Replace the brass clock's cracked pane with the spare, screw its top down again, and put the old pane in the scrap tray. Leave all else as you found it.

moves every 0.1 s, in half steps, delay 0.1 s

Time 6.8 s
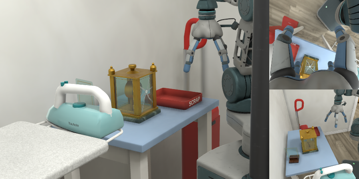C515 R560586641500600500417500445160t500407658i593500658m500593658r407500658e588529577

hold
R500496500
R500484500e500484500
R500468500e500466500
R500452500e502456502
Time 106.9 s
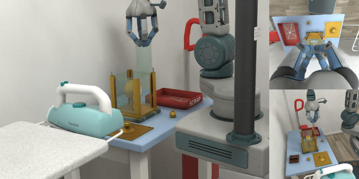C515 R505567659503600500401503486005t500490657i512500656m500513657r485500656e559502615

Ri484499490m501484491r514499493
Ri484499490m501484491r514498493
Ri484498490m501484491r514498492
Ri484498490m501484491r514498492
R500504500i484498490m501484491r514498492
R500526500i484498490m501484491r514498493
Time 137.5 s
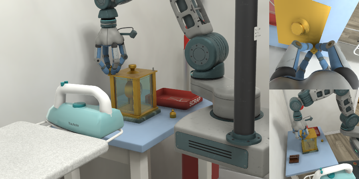C515 R474592664500600500405500469018t500481657i518500657m500518657r481500657e532508625

R500498500500618498500
R500498500500618500500e497498494
R502498500502616500500
R502498500502616500500
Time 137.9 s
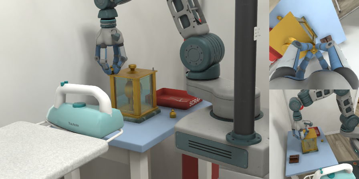C515 R474592664500600500414500552018t500481657i518500657m500518657r481500657e530508623

R500498500500618498500
R502498500500618500500
R502498500500618500500
R500498498500618500500
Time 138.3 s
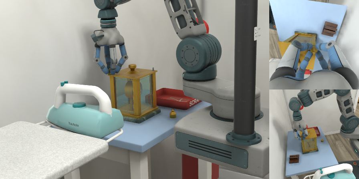C515 R474592664500600500483500598018t500481657i518500657m500518657r481500657e528507621

R500498498500616498500
R500498498502616498500
R500498498502616500500e494498491
R500498498502618500500
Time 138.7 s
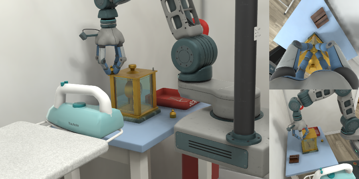C515 R474592664500600500563500577018t500481657i518500657m500518657r481500657e525507618

R500498498500614500500
R500498498500592500500
R500498498500566500500
R500498498500536500500
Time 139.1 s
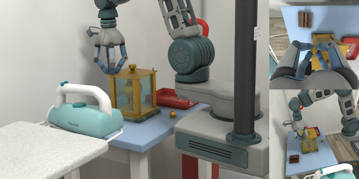C515 R474592664500600500600500510018t500481657i518500657m500518657r481500657e524507617

hold
hold
hold
R500498498500496500500t500505498i492500496m500491496r508500496
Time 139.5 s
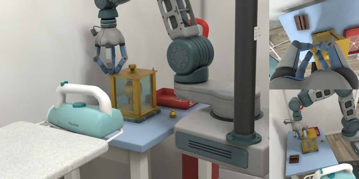C515 R474592664500600500600500493018t500481657i518500657m500518657r481500657e523507616

R500498498500490500500t500499500i499500500m500499500r499500500
R500498500500474500500t500498500i502500500m500502500r498500500
R500498500500454500500t500496500i504500500m500504500r496500500
R500498500500422500500
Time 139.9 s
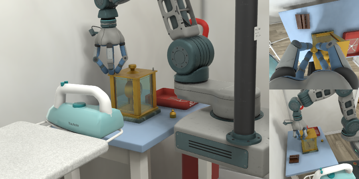C515 R474592664500600500600500506022t500479657i521500658m500520658r479500657e524507616

R500500500500394500500r498500500
R500500500498382500500i502500500m500503500
R500500500498378500500t500499500r499500500
R500500500498378502500
